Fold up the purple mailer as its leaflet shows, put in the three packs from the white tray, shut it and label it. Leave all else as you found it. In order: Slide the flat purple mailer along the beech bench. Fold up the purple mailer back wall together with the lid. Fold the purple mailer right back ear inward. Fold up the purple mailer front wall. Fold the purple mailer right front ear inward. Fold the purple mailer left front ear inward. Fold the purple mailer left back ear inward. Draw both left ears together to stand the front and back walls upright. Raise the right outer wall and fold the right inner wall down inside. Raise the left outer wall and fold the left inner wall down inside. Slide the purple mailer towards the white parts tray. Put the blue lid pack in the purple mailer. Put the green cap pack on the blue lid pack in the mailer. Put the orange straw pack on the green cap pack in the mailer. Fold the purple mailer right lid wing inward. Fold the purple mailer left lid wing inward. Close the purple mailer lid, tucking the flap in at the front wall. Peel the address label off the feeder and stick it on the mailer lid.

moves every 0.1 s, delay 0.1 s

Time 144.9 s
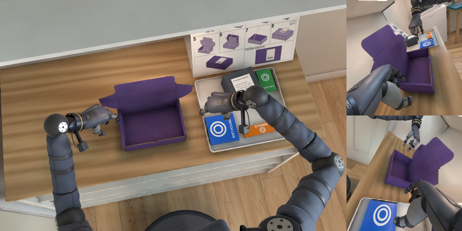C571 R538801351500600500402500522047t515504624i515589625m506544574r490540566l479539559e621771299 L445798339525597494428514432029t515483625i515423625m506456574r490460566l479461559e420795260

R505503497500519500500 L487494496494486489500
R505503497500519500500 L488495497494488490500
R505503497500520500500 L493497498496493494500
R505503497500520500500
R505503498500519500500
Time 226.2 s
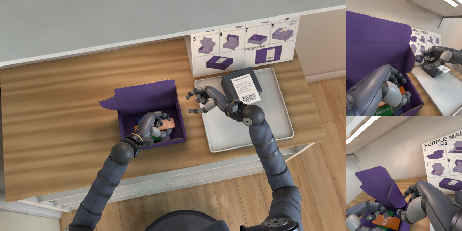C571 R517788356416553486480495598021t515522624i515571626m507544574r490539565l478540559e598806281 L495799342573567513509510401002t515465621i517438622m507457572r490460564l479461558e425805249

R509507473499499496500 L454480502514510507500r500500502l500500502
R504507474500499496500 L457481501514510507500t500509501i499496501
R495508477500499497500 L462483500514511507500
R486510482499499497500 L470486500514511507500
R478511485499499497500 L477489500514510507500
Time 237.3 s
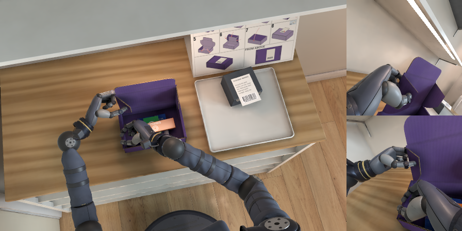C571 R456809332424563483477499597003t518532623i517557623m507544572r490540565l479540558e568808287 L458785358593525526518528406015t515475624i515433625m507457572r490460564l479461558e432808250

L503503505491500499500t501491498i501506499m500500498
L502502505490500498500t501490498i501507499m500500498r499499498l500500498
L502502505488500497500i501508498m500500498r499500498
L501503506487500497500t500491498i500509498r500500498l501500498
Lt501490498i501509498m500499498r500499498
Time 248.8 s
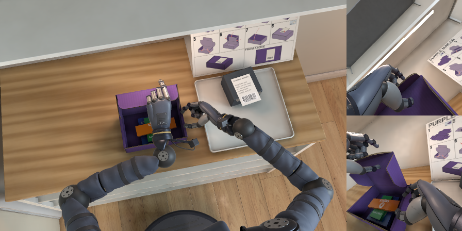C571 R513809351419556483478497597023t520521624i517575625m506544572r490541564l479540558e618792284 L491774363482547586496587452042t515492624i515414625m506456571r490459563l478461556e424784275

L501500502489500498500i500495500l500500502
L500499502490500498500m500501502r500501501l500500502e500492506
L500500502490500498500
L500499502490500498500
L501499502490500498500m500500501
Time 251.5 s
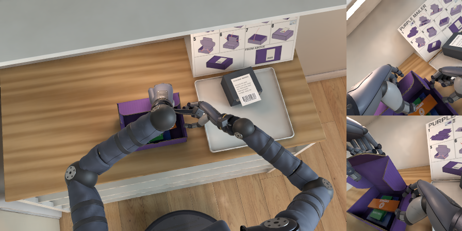C571 R513809351419556483478497597023t520521624i517575625m506544572r490541564l479540558e618792284 L496778352499600506506506400055t515501624i515406625m506456574r490460566l478461560e432763290

L505513476e491500496
L505515477
L505517478i500504501
L504519479
L504521481i500505501
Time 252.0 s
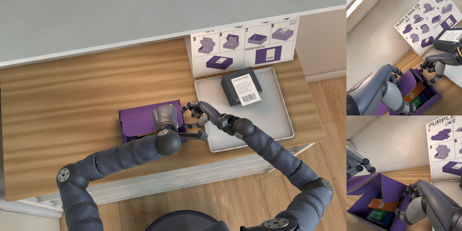C571 R513809351419556483478497597023t520521624i517575625m506544572r490541564l479540558e618791284 L499784337499600506507507400056t515501624i515403625m506456575r490460566l478461560e427764288

L504521484
L502514491
Li501505501
L500501501499500500500
hold
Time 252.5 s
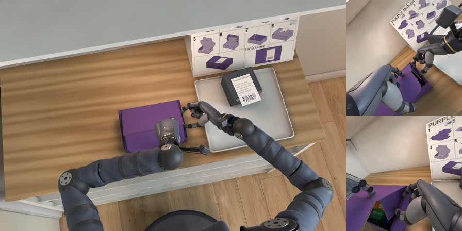C571 R513809351419556483478497597023t520521624i517575625m506544572r490541564l479540558e618791284 L500792330499600506507506400055t515501624i515405625m506456575r490460566l478461560e427769285

hold
L497499505493501498500t500492500i500501500
L496497508487502497500t500494501i500504501
L496497509489501498500t500491501i500507501m500500498r500500499l501500499
L498499507494500499500t500493500i500509500m500500497r500500498l501500498
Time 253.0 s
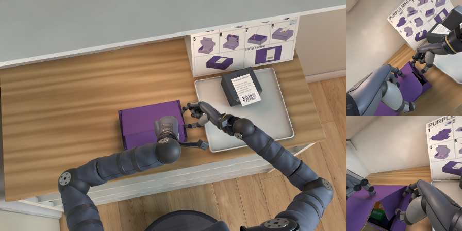C571 R513809351419556483478497597023t520521624i517575625m506544572r490541564l479540558e618791284 L500791331501600497506497400049t515496624i515407626m506456575r490460566l478461560e427768286

L499501505499500500500t500493500i500508500r500500497
L499502504502500500500t500494500i500508500m500500498l500499498
L500502502504500501500t500491499i500510499m500500498r500499498
L500503501505500501500t500491499i501511499l500499499
L500503501507500501500t500490499i501512499r500499498l500500499
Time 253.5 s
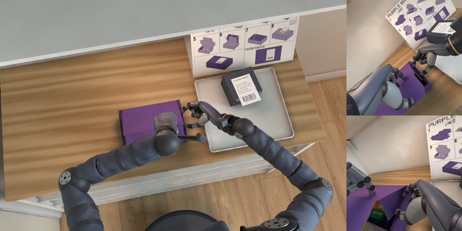C571 R513809351419556483478497597023t520521624i517575625m506544572r490541564l479540558e618791284 L499790333501600495505495400035t515486625i515416626m506456571r490460563l479460557e428768286

L500504502509500502500t500506500i500499500m500500504r500500502l500501503
L503505505510500502500i500496500r500501503e499499500
L506507510510500502500i499493500
L504507510511500502500t500505500i500497500r500500502
L501506508513500502500t500502500r500500501
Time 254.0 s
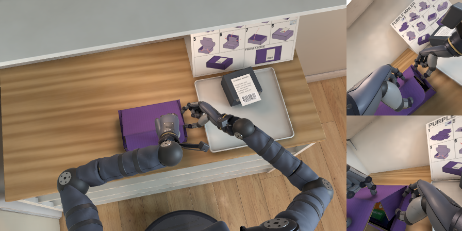C571 R513809351419556483478497597023t520521624i517575625m506544572r490541564l479540558e618792284 L501792335498599512505512401035t515488624i515418625m506456574r490460565l478461559e427768286

L499505507512500502500i500501500
L498505507509500502500
L498506509t501498501
L498507511t501496501
L498507512498500499500t501495501
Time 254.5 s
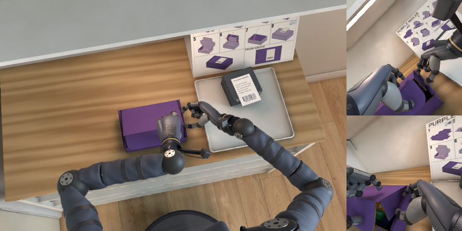C571 R513809351419556483478497597023t520521624i517575625m506544572r490541564l479540558e618792284 L501794339494596528504529404041t515493624i515418625m506456574r490460566l478461560e426770285

L497507512497500499500t501493500
L497507512495500499500t501492500
L498507512495500499500t501490500
L499509508498500499500t501490500
L499511503502500500500t501490500
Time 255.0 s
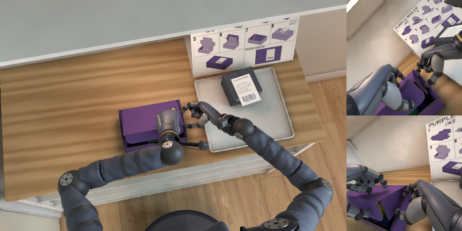C571 R513809351419556483478497597023t520521624i517575625m506544572r490541564l479540558e618792284 L500797343496597522504523403041t515493624i515418625m506456574r490460566l478461560e427770285

L500514499505500501500t502490500
L500514497506500501500t502490499e498505496
L501513496506499501500
L501511496505500501500
L501509498503500501500
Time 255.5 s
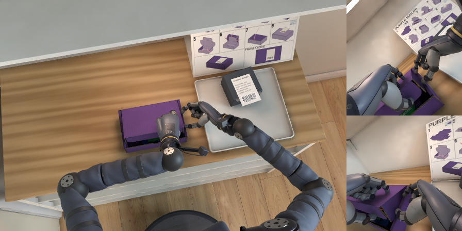C571 R513809351419556483478497597023t520521624i517575625m506544572r490541564l479540558e618792284 L500802342494595530504530405036t515487624i515416625m506456574r490460566l478461560e426773283

L500505500t501495500i500503500
Li500504500
Lt501495500i501505500
Lt501495500i501506500
L500502499498500499500t501499501i501503501
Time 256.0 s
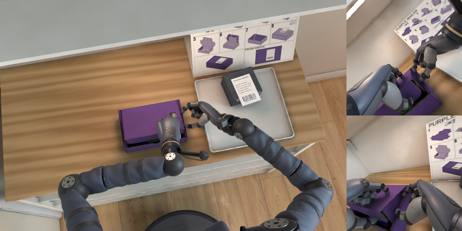C571 R513809351419556483478497597023t520521624i517575625m506544572r490541564l479540558e618792284 L500803341493594533504533406037t515487624i514415625m506456574r490460566l478461560e426774282

L500502492497500499500t501500501
L501503489494500499500
L501504492489500498500t500499500i500502500
L501506497487501497500t500496499i501507500m500500499r500500499l501500499
L500507499488501498500t500495499i501508500m500500497r500500497l501499498
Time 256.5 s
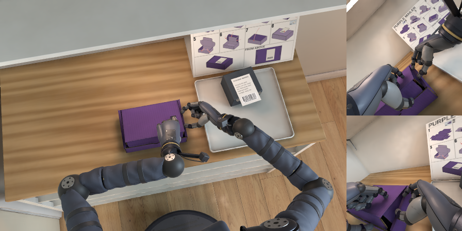C571 R513809351419556483478497597023t520521624i517575625m506544572r490541564l479540558e618792284 L501804337495597525505525403039t516488625i515411626m506456574r490460566l478461560e426775282

L500508500490500498500i501510500l501500497
L500508500491500498500t499506500i500502500m500500501r500500501l500500501
L500509501493500499500t499508500
L500511501l500500502
L500510502
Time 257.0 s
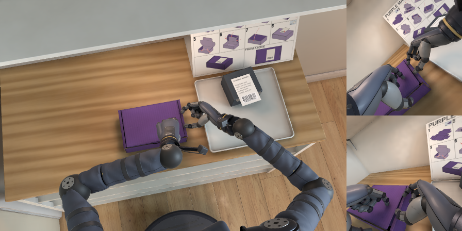C571 R513809351419556483478497597023t520521624i517575625m506544572r490541564l479540558e618792284 L501807336499600508505508400038t515488624i515415625m506456574r490460565l479461559e427776282

L499507502
L499503502499500500500
L499497502e499494503
L499493502
L499493502
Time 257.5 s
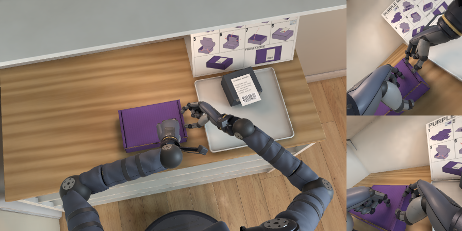C571 R513809351419556483478497597023t520521624i517575625m506544572r490541564l479540558e618792284 L501809335499600508505508400041t515492624i515415625m506456574r490460566l479461560e427776282

hold
hold
hold
R504502498 L499492503t500492500i500507500
R509492499498500497500 L498484503500502500500t500487500i500512500
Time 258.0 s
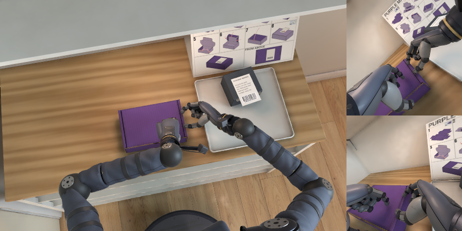C571 R513809351419556483478497597023t520521624i517575625m506544572r490541564l479540558e618792284 L501807335499600507505507400041t515492624i515415625m506456574r490460566l479461560e426774283

R514484501501501497500 L496482504500505500500t500487500i500512500
R519478501504502496500t499498500i500501500m500500502r500500502l500500502 L493486505499508500500t500490500i500510500
R526481499507503493500 L489489507499512500500t501492499i501510499m500500499r500500499l500500499
R531486499510505491500r500499501 L485493510499515501500t500501500i500503500m500501500r500500501l501500500
R535490499512505490500 L483496512499517501500t500498499i500505499r499500500l501500500
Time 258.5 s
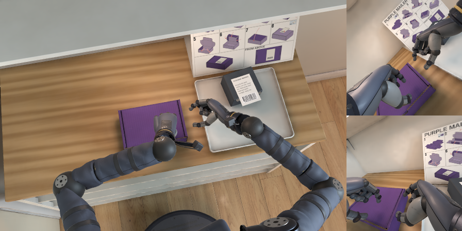C571 R522801351423563488480495598029t515517624i515577625m506544574r490541566l479540559e626785282 L498799338499600506493506400018t515477624i515430625m506456574r490460566l479461560e422770283

R537491499513505489500 L483497512499518500500t501484496i502517495m500500498r500500498l500500498
R538492499514506489500 L483497512500519500500t500499500i500499500m500499500r500499500l499500500
R538492499514506489500 L483497512500519500500t500495499i500504499m500500499r500500499l500500499
R537492498514506488500 L482497512499519500500t499509503i498489503m500500502r500500501l500500501
R537492499514506488500 L483497513499519500500m500500501l501500501
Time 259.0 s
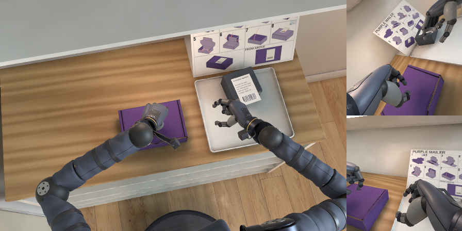C571 R542797351437577513488474596029t515516624i515578625m506544574r490540566l479540560e639773272 L489797344500600505461505408009t515471623i516437624m506456573r490459565l478461559e412765278

R537492499514505489500 L483497513499519500500t500505501r500500501
R537493499514505489500 L483497513499519500500
R537493498514506488500 L482497512499519501500
R536494499513506488500 L483497512500519501500
R534496499513506488500 L483497512500519500500
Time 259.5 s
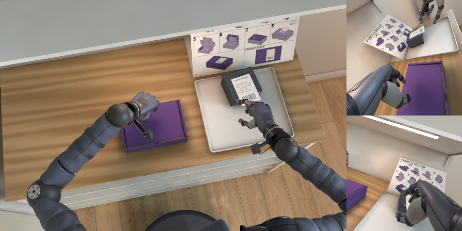C571 R563793352457581539489452587029t515516624i515578625m506544574r490540566l479540560e646766257 L480796351501600502432502427017t515476624i515431626m506456574r490460566l479461560e408761277

R530500499514507489500 L483497512499519500500
R520505499514507489500 L483497512499519501500
R509510499514506488500 L484497513499519501500
R502514498514506488500 L483498513499519501500
R499516498514506489500 L484498512499518501500
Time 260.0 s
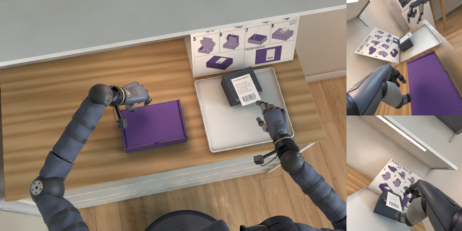C571 R576793352480575563486434574029t515516624i515578625m506544574r490540566l479540560e640780241 L471794358501600501411501455017t515476624i515431626m506456574r490460566l479461560e412759280

R498517498514506489500 L490498507500512500500
R498516498513505489500
R498510499508503493500e471523485
Re490508495
hold
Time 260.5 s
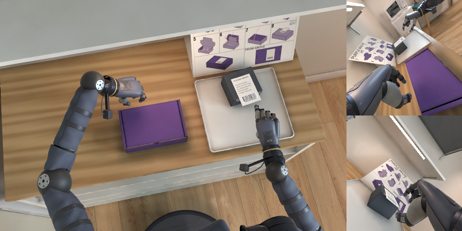C571 R576800352499561579479423560029t515516624i515578625m506544574r490540566l479540560e620800229 L467793361501600500404501471017t515476624i515431626m506456574r490460566l479461560e416757284

hold
hold
hold
R499500499 L499500499
R499500499 L499500499500500501500
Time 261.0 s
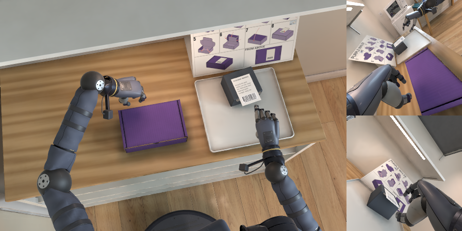C571 R576800352499561579479423560029t515516624i515578625m506544574r490540566l479540560e620800229 L467793361501600500404501471017t515476624i515431626m506456574r490460566l479461560e416757284

hold
hold
hold
R499507509504500501500t500505500i500496500
R498515518508500502500
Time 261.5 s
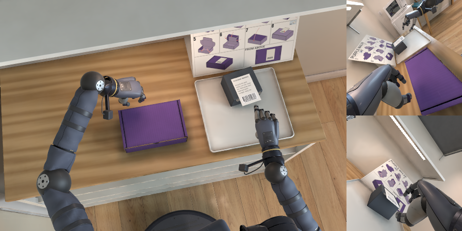C571 R576800352499561579479422559029t515516624i515578625m506544574r490540566l479540560e620800229 L467793361500600500404500471017t515476624i515431626m506456574r490460566l479461560e416757284

R497518522509500503500i500495500
R497515521507500503500t500504500i500496500
R496511520505500502500i500496500
R497506518503500501500
R498502517t501515497i502484497m500500498r500501498l500500498
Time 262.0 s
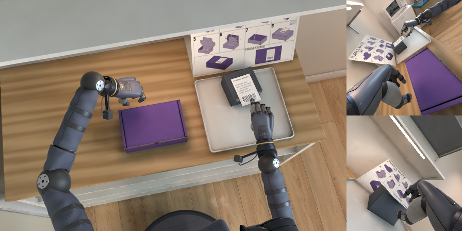C571 R574808363497550586483415549020t515523624i515571625m506544574r490540566l479540560e600813232 L467793361500600500404500471017t515476624i515431626m506456574r490460566l479461560e416757284

R498500516t500504499i500496499m500500499r499500500l500499500
R498500510t501515496i501486496m500500498r500500498l500500498
Rt500493502i499507502m500500501r500500501l500500501
Ri499507502r500500501
Rm500500502
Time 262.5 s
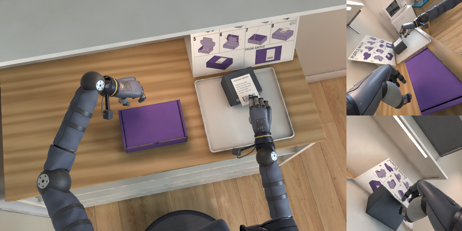C571 R574808369497550587483414549007t516531623i516563624m506544573r490540565l479539559e598815239 L467793361500600500404500471017t515476624i515431626m506456574r490460566l479461560e416757284

Rt500502501i500498501
Rt500506500i500495500
Rt500508500i500494500
R500499500t499506500i500493500
Rt499505500
